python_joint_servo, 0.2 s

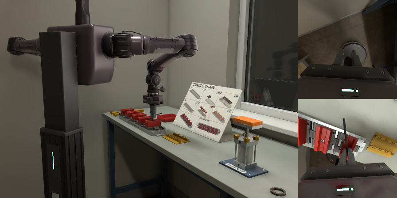R joints 92 50 -115 117 -68 -10 -19, 382 -199 98, 0 0 -100, -10 -99 0, 4. L joints 79 97 -96 132 -77 -10 -22, 285 369 141, -1 0 -100, 57 -82 0, 26. Torso joints 791. Base. Camera -977 -970 471, 85 50 -17, 51 -86 0
right.servo_j([1.609, 0.877, -2.015, 2.050, -1.185, -0.171, -0.333])
right.gripper.move(0.004)
left.servo_j([1.387, 1.690, -1.674, 2.299, -1.344, -0.174, -0.376])
left.gripper.move(0.026)
torso.move(0.791)
base.move(0.000, 0.000, 0.000)

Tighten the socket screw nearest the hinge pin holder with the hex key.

right.servo_j([1.632, 0.867, -2.043, 2.052, -1.170, -0.162, -0.778])
right.gripper.move(0.000)
